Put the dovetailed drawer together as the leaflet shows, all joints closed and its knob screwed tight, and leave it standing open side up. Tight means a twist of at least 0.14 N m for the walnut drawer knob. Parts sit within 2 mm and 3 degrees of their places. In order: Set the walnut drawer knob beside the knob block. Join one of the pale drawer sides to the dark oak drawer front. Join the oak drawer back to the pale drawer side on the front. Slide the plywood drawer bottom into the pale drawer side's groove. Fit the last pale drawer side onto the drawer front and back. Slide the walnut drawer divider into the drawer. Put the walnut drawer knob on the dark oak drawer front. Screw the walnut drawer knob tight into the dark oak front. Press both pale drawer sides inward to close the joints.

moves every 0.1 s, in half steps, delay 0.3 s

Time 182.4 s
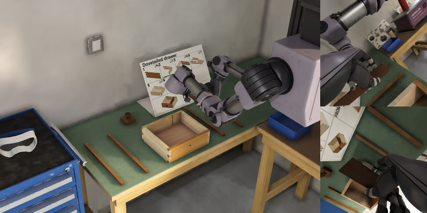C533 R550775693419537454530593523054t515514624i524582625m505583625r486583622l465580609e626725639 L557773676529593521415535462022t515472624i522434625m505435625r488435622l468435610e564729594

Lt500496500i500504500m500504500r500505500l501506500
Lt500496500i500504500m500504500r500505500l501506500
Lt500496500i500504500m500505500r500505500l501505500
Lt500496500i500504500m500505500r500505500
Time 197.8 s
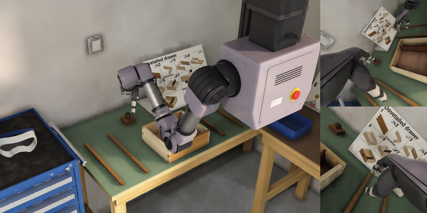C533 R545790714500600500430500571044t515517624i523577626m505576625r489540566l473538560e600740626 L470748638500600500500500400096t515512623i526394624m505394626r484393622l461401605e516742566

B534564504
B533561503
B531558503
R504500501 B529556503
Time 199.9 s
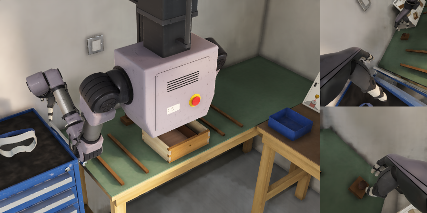C533 R460790702500600500428500569044t515517624i523577626m505576625r489540566l473538560e518740616 L387748624500600500502500400096t515512623i526394624m505394626r484393622l461401605e435742554

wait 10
R500512500
R500524497
R501542496
R502554494500498500500
R501556496
R500546497t500502500i500498500m500498500
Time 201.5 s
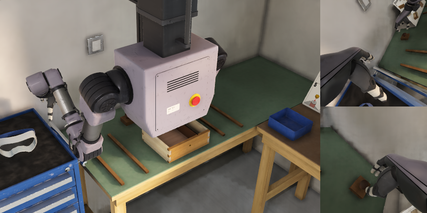C533 R460795702500600500428500569044t515517624i523577626m505576625r489540566l473538560e518740616 L387748624500600500502500400096t515512623i526394624m505394626r484393622l461401605e435742554

R500532500t500505500i500495500m500495500
R500520500t500505500i499495500m500495500
R500510500t500505500i499495500m500495500
Rt500504500i499494500m500495500
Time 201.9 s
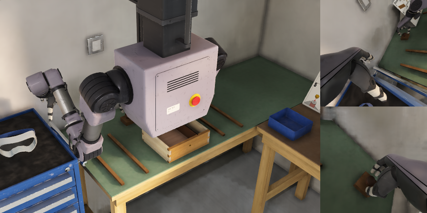C533 R460804701500600500427500569043t515518624i523576626m505575625r489540566l473538560e518740617 L387748624500600500502500400096t515512623i526394624m505394626r484393622l461401605e435742554

Rt500504500i499494500m500495500
Rt500504500i499494500m500495500
Rt500505500i499494500m500495500
Rt500501500i500498500m500499500
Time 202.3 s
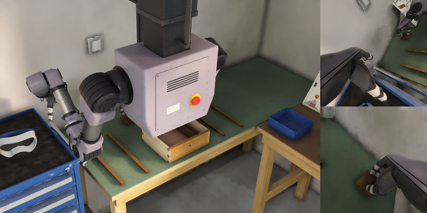C533 R460806701500600500427500569029t515524625i522568626m505568625r489540566l473538560e517740617 L387748624500600500502500400096t515512623i526394624m505394626r484393622l461401605e435742554

Rt501507498i500496498m500497498r500500499l500500499
Rt501513497i500494498m500495498r500500497l500500497
Rt501516495i499493497m500494497
Rt501515496r500500497
Rt501515496i499492498m500493497r500500497l500500498
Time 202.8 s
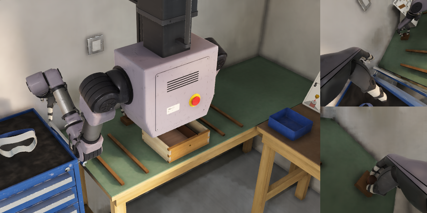C533 R460806701500600500427500569026t515525625i522566625m505566625r489540566l473538559e517740617 L387748624500600500502500400096t515512623i526394624m505394626r484393622l461401605e435742554

Rl500500498
Rm500493498r500500497l500500498
Ri499491498r500501497l500500498
hold
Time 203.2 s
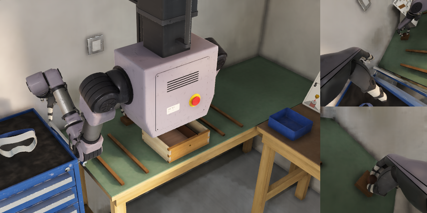C533 R460806701500600500427500569025t515526624i522566625m505566625r489540562l473538556e517740617 L387748624500600500502500400096t515512623i526394624m505394626r484393622l461401605e435742554

R500496500t502514497r500501497l500501498
R500488500
R500474500
R500450500r500501499l500501498
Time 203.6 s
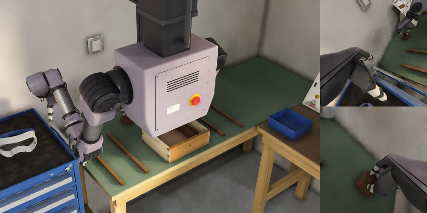C533 R460806701500600500427500569025t514526624i522566626m505566625r488541559l473538554e517740617 L387748624500600500502500400096t515512623i526394624m505394626r484393622l461401605e435742554

R500426500
R500408500
R499404502
R499422502
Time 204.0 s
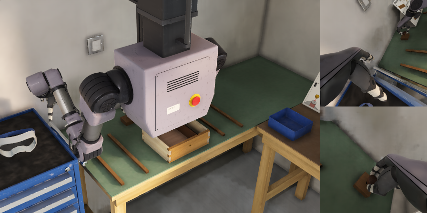C533 R460800701500600500427500569025t515526624i522565626m505565625r488542556l473539552e518741616 L387748624500600500502500400096t515512623i526394624m505394626r484393622l461401605e435742554

R499450502
R500476500
hold
hold
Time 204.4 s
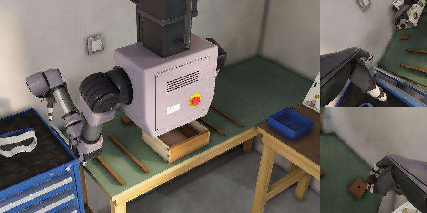C533 R461782701500600500427499569025t515526624i522565626m505565625r488542556l472539551e517741615 L387748624500600500502500400096t515512623i526394624m505394626r484393622l461401605e435742554

hold
R500500500
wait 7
R512504501503498492500
R528510506508494483500
R552518511514488471500
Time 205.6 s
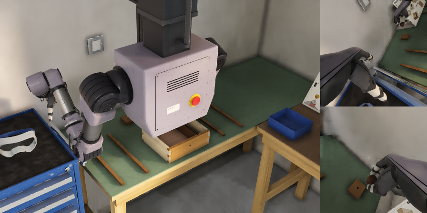C533 R461779701500600500427500569025t515526624i522565626m505565625r488542556l472539551e517740615 L387748624500600500502500400096t515512623i526394624m505394626r484393622l461401605e435742554

R572524517518482459500
R588524519521478448500
R597522521523474440500
R598516519521472438500
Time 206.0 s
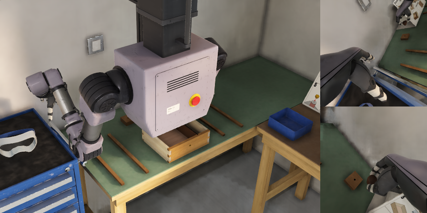C533 R468782703514599507424506565025t515526624i522565626m505565625r488542556l472539551e518741615 L387748624500600500502500400096t515512623i526394624m505394626r484393622l461401605e435742554

R595510517518472439500
R591502516516472439500
R585496514513474440500
R580490513511474438500
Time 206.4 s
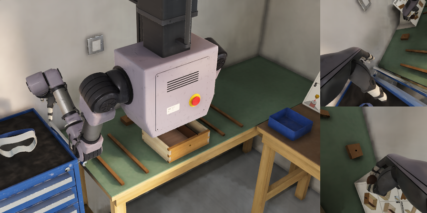C533 R489785707549583527420530553025t515526624i522565626m505565625r488542556l472539551e522743614 L387748624500600500502500400096t515512623i526394624m505394626r484393622l461401605e435742554

R574486511508474439500
R571482509507474438500
R567476508505476436500t502515496r500501500l500501500
R561472506502476437500
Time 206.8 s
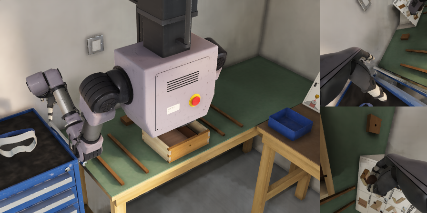C533 R507783711572554544430558542025t515526624i522565626m505565625r488542556l472539551e526744612 L387748624500600500502500400096t515512623i526394624m505394626r484393622l461401605e435742554

R555470506501476436500
R549466504499478434500
R544464501498478433500
R537462500497480435500
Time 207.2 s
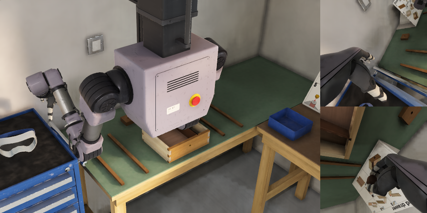C533 R521777713578519559455583533025t515526624i522565626m505565625r488543556l472540551e530746610 L387748624500600500502500400096t515512623i526394624m505394626r484393622l461401605e435742554

R530464500497482435500
R526462499495482434500
R520462497493482432500
R514464495492486434500
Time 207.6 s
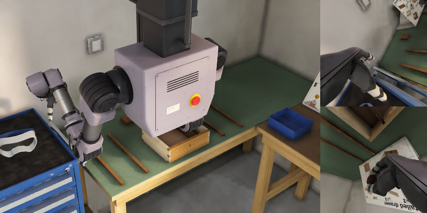C533 R529768713570486570492596526025t515526624i522565626m505565625r488543556l472540551e534747608 L387748624500600500502500400096t515512623i526394624m505394626r484393622l461401605e435742554

R508466493492488434500
R502468494491488438500
R500474493494490445500
R499482494497494460500
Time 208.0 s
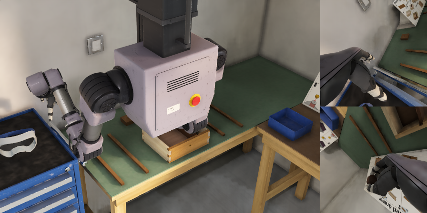C533 R532759713549462579534591522025t515526624i522565626m505565625r488543556l472540551e538748606 L387748624500600500502500400096t515512623i526394624m505394626r484393622l461401605e435742554

R498490496498496473500
R498494499
hold
R500498500501500498500
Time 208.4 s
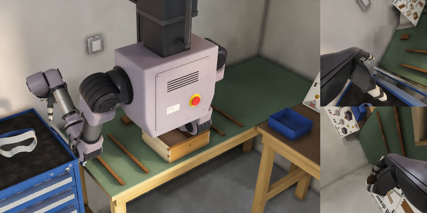C533 R531754712529453583562575521025t515526624i522565626m505565625r488543556l472540551e542748605 L387748624500600500502500400096t515512623i526394624m505394626r484393622l461401605e435742554

R500500500
R500500500500500500500
R500500500
hold
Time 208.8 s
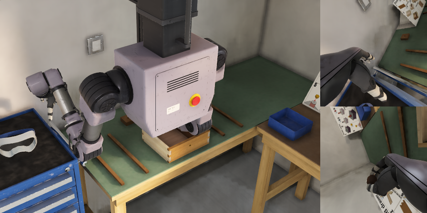C533 R531754712526452584565573521025t515526624i522565626m505565625r488543556l472540551e542749604 L387748624500600500502500400096t515512623i526394624m505394626r484393622l461401605e435742554

B498499500
B492499502
B482498505
B471498508
B459497510
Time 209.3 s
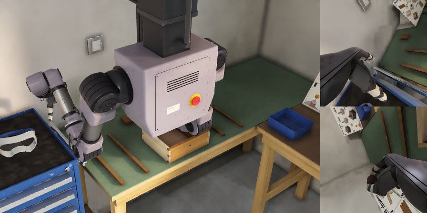C533 R531754712526452584565573521025t515526624i522565626m505565625r488543556l472540551e543749604 L387748624500600500502500400096t515512623i526394624m505394626r484393622l461401605e436742553

B450496512
B443495514
B436494516
B432493517
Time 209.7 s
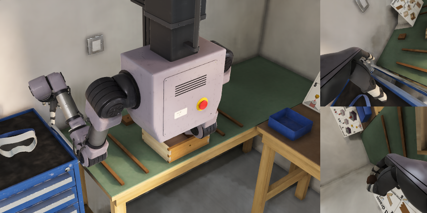C533 R535754705525452584564573523025t515526624i522565626m505565625r488543556l472540551e548748597 L393748614500600500504500400096t515512623i526394624m505394626r484393622l461401605e443741544

B430493517
B429493518
B430494518
B434494517
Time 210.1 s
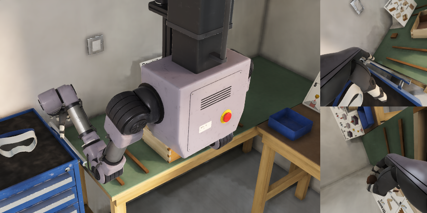C533 R547754684521452585563573526025t515526624i522565626m505565625r488543556l472540551e568749575 L409748586500600500509500400096t515512623i526394624m505394626r484393622l461401605e465742516

B437494515
B444495513
B452496512
B461497510
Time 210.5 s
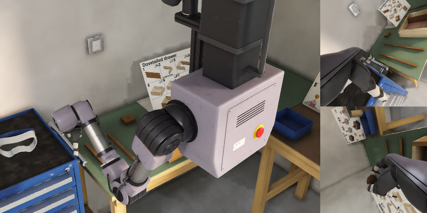C533 R559754664516452586562573529025t515526624i522565626m505565625r488543556l472540551e585748557 L427748560500600500514500401096t515512623i526394624m505394626r484393622l461401605e485742494

B472498507
B483499504
hold
hold
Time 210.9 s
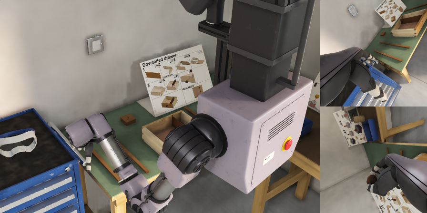C533 R568754652514452587561573531025t515526624i522565626m505565625r488543556l472540551e596749547 L439748543500600500517500401096t515512623i526394624m505394626r484393622l461401605e498742480

hold
hold
hold
hold
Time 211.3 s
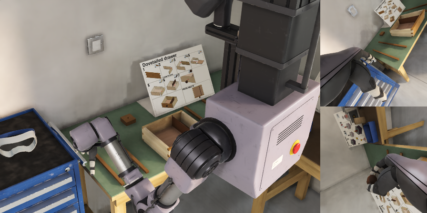C533 R569754650513452587561573531025t515526624i522565626m505565625r488543556l472540551e597749546 L440748541499600500518500402096t515512623i526394624m505394626r484393622l461401605e499742479

hold
hold
R500502500 L500502500
R500512500e500512500 L500512500e500512500
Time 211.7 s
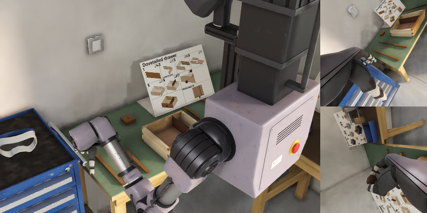C533 R569754650513452587561573531025t515526624i522565626m505565625r488543556l472540551e597749546 L440748541500600500518500402096t515512623i526394624m505394626r484393622l461401605e499742479

R500526500e500528500 L500528500e500528500
R500542500e500542500 L500542500e500542500
R500554500e499546501 L500554500e503548497
R500556500e499546501 L500556500e504548496
R500550500e500544500 L500550500e503546497
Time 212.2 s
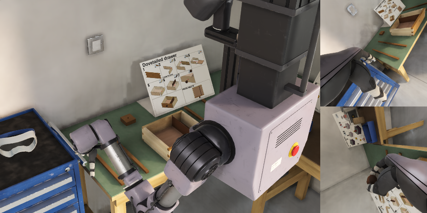C533 R569759650513452587561573531025t515526624i522565626m505565625r488543556l472540551e597753546 L440753541500600500518500402096t515512623i526394624m505394626r484393622l461401605e499746479

R500544500e500544500 L500542500e500544500
R500544500e500544500 L500544500e500544500
R500542500e500544500 L500544500e500544500
R500542500e500544500 L500544500e500544500
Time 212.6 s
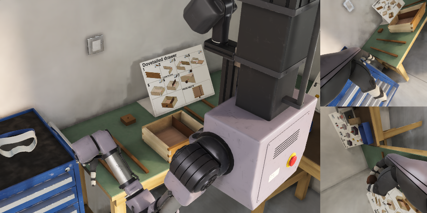C533 R569769650513452587561573531025t515526624i522565626m505565625r488543556l472540551e597762546 L440764541500600500518500402096t515512623i526394624m505394626r484393622l461401605e500756479

R500542500e500544500 L500542500e500544500
R500544500e500544500 L500542500e500544500
R500538500e501544499 L500536500e499542501
R500526500e501540499 L500526500e496536504
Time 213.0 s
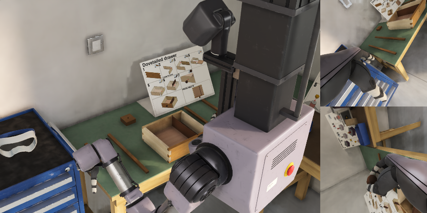C533 R569778650513452587561573531025t515526624i522565626m505565625r488543556l472540551e597771546 L440773541500600500518500402096t515512623i526394624m505394626r484393622l461401605e500765479

L500510500
hold
hold
hold
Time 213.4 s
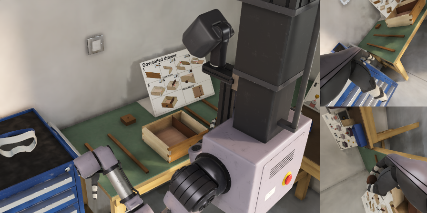C533 R569784650513452587561573531025t515526624i522565626m505565625r488543556l472540551e597778546 L441778541500600500518500402096t515512623i526394624m505394626r484393622l461401605e499771479

hold
hold
R499500499500500492500
R496498496500498483500
R493496493500496469500
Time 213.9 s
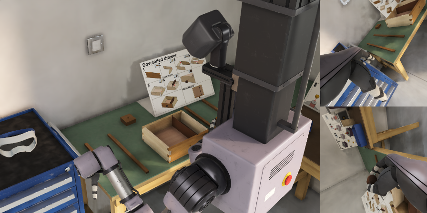C533 R569784650513452587561573531025t515526624i522565626m505565625r488543556l472540551e597779546 L441778541500600500518500402096t515512623i526394624m505394626r484393622l461401605e499772479

R489496489502496453500
R486498486504496441500
R482500481504494435500
R479504478502494431500
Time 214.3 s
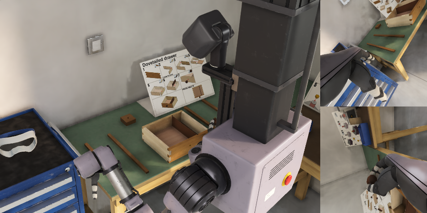C533 R567783649504451587571563532025t515526624i522565626m505565625r488543556l472540551e597779546 L441778541500600500518500402096t515512623i526394624m505394626r484393622l461401605e499772479

R476508476504496429500
R473514476504496429500
R473518476504496432500
R474524470507496429500
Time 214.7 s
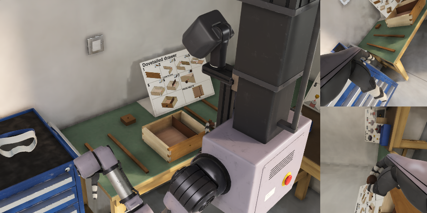C533 R562784645475455586592517536025t515526624i522565626m505565625r488543556l472540551e602779545 L441778541500600500518500402096t515512623i526394624m505394626r484393622l461401605e499772479

R475530469510498432500
R475536466511498434500
R474540464511496434500
R478544460511496434500
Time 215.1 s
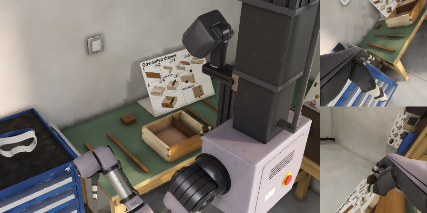C533 R556788640457468584590477537025t515526624i522565626m505565625r488543556l472540551e606779544 L441778541500600500518500402096t515512623i526394624m505394626r484393622l461401605e499772479

R482548459514496434500
R485548462514496439500
R488542467512496449500
R490532476509498463500
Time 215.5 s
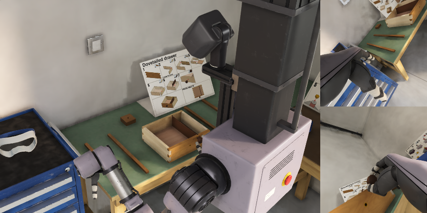C533 R550797632444486582568436535025t515526624i522565626m505565625r488543556l472540551e610779543 L441778541500600500518500402096t515512623i526394624m505394626r484393622l461401605e499772479

R495520483506498477500
R497510491503498489500
hold
hold
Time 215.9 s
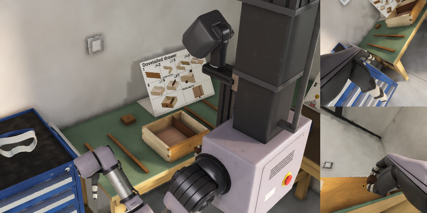C533 R548805626440498580543415530025t515526624i522565626m505565625r488543556l472540551e613779543 L441778541500600500518500402096t515512623i526394624m505394626r484393622l461401605e499772479

hold
hold
hold
hold
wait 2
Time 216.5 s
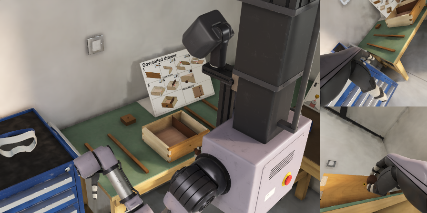C533 R548806625440500580540414530025t515526624i522565626m505565625r488543556l472540551e614779542 L441778541500600500518500402096t515512623i526394624m505394626r484393622l461401605e499772479

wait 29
R496500504t501515496m500495498
R493500510
R487498515
R486498520
R487500518
R490500513
hold
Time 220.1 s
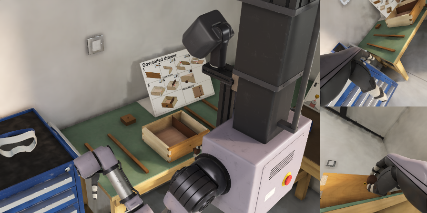C533 R546806627440500580540414530025t515526624i522565626m505565625r488543556l472540551e612779544 L441778541500600500518500402096t515512623i526394624m505394626r484393622l461401605e499772479

R499500501
hold
hold
hold
